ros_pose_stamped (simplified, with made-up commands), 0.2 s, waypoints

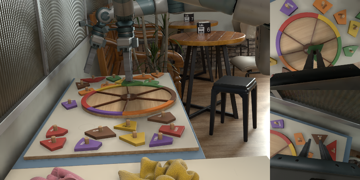R 854 -246 857, 34 18 -92, 45 -89 -1, 36. L 606 -113 860, -1 0 -100, 10 -99 0, 12. Base. Camera 192 1116 1198, 29 -91 -29, -96 -29 -6
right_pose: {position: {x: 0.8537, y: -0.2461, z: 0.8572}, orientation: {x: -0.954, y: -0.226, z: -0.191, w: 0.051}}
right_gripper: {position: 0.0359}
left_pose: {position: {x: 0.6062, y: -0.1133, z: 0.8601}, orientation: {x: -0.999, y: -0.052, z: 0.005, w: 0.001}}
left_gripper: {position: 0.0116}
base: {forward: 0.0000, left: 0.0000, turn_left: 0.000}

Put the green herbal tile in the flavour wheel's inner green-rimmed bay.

right_pose: {position: {x: 0.8871, y: -0.2549, z: 0.8379}, orientation: {x: -0.966, y: -0.144, z: -0.213, w: 0.032}}
left_pose: {position: {x: 0.5916, y: -0.1453, z: 0.8503}, orientation: {x: -0.986, y: -0.166, z: 0.005, w: 0.001}}
left_gripper: {position: 0.0000}
